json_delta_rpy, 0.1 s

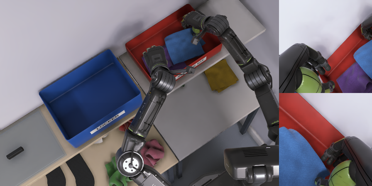R 680 -235 424, 15 2 -99, 98 14 15, 36, tips 15 22 124, 21 72 125, 4 72 125, -12 73 122, -27 75 109. L 576 -9 573, 29 -12 -95, -89 33 -31, 21, tips 15 -29 124, 21 -65 125, 4 -65 126, -13 -66 122, -28 -67 110. Base. Camera -20 321 1932, 36 -13 -92, -55 -83 -10

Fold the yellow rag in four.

{"right": {"position": {"x": 0.9, "y": -0.1, "z": 0.1}, "grip": 0.28}}
